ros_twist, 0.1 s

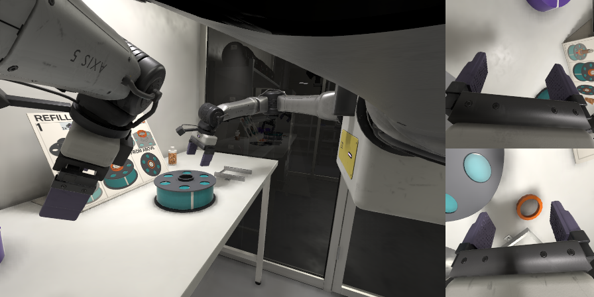R 555 -199 108, 29 1 -96, 87 -42 26, 88. L 465 321 190, 53 11 -84, 68 -65 34, 94. Base. Camera 160 498 304, 38 -90 -19, -92 -39 4

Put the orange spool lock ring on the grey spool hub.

right_twist: {linear: {x: 0.055, y: -0.136, z: -0.098}, angular: {x: -0.17, y: 0.71, z: 1.06}}
right_gripper: {position: 0.088}
left_twist: {linear: {x: 0.000, y: 0.000, z: 0.000}, angular: {x: 0.00, y: 0.00, z: 0.00}}
left_gripper: {position: 0.094}
cmd_vel: {linear: {x: 0.000, y: 0.000}, angular: {z: 0.00}}
